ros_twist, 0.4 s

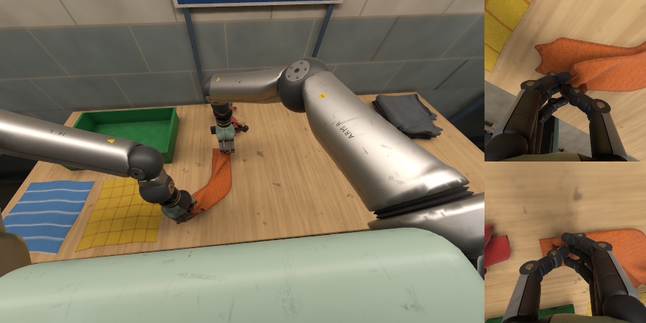R 585 23 56, -12 -1 -99, -99 -2 12, 0, tips 0 -3 142, 23 3 144, 0 13 147, -23 3 144. L 312 182 55, 3 -3 -100, 60 -80 4, 0, tips 0 4 143, 23 0 144, 0 -12 148, -23 0 143. Base. Head -5 57. Camera 126 -4 656, 54 -5 -84, -9 -100 0

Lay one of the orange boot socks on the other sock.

right_twist: {linear: {x: -0.001, y: -0.001, z: -0.016}, angular: {x: 0.00, y: 0.00, z: 0.00}}
right_gripper: {position: 0.000}
right_thumb: {thumb_x: 0.000, thumb_y: 0.000, thumb_z: 0.000}
right_index: {index_x: 0.000, index_y: 0.000, index_z: 0.000}
right_middle: {middle_x: 0.000, middle_y: 0.000, middle_z: 0.000}
right_ring: {ring_x: 0.000, ring_y: 0.000, ring_z: 0.000}
left_twist: {linear: {x: -0.001, y: 0.000, z: -0.016}, angular: {x: -0.01, y: 0.00, z: 0.00}}
left_gripper: {position: 0.000}
left_thumb: {thumb_x: 0.000, thumb_y: 0.000, thumb_z: 0.000}
left_index: {index_x: 0.000, index_y: 0.000, index_z: 0.000}
left_middle: {middle_x: 0.000, middle_y: 0.000, middle_z: 0.000}
left_ring: {ring_x: 0.000, ring_y: 0.000, ring_z: 0.000}
cmd_vel: {linear: {x: 0.000, y: 0.000}, angular: {z: 0.000}}
head: {pan: 0.00, tilt: 0.00}
